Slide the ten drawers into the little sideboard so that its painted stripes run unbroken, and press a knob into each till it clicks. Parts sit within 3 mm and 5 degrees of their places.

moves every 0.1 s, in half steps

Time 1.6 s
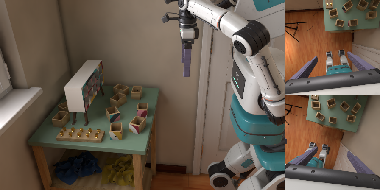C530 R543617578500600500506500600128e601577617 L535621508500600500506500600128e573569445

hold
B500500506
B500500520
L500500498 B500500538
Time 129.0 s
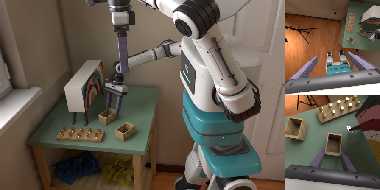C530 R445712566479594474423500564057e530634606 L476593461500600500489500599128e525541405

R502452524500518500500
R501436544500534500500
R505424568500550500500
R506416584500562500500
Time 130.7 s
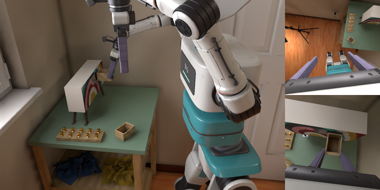C530 R443672607467594506516499599057e538593612 L476593461500600500489500599128e525541405

R492500501500502498500
R484500501e482524501
R478502506498500500500e480518499
R473502508e476500496
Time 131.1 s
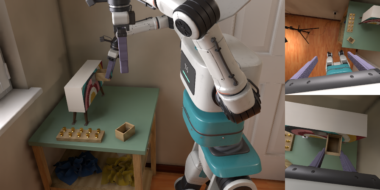C530 R440672607468595506516500599057e535597612 L476593461500600500489500599128e525541405

R467500508e463476489
R460500507e454458481
R454500507e446458476
R456500507e452470477
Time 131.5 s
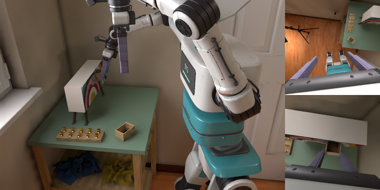C530 R433673608468595505516500599057e526590608 L476593461500600500489500599128e525541405

R468500506e467486484
R482500503500500500513e481496491
hold
hold
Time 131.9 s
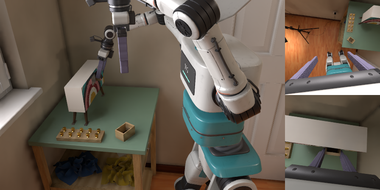C530 R427673609468595505516500599057e521588605 L476593461500600500489500599128e525541405

hold
hold
hold
R516500499
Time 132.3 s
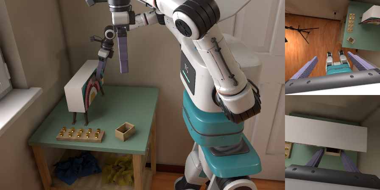C530 R427673609468595505516500599070e521588605 L476593461500600500489500599128e525541405

R548500494
R550498476
R521496452
R491496457
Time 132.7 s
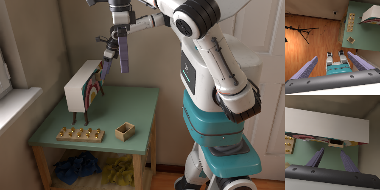C530 R434672604467594505516500599070e529591609 L477592461500600500489500599128e525541405

R472500480
R464500501500500500500
R462500507
R468500506
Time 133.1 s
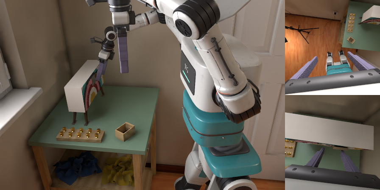C530 R428672602468595506516500599070e521586605 L476593461500600500489500599128e525541405

R478500504
R490500501
R496498500
hold
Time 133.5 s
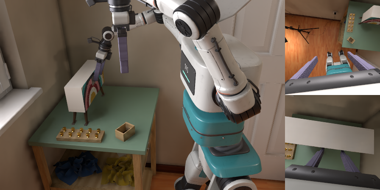C530 R425672602468595505517500599070e518586603 L477592461500600500489500599128e525541405

hold
R498500500
R504502496500496502504
R513506487500494502500
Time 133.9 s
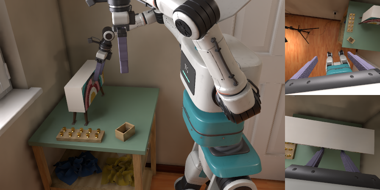C530 R425672602467594505515500599070e518586604 L476593461500600500489500599128e525541405

R532514468500486502500
R548524442500474504500
R558532417500466506500
R563540399501458508500
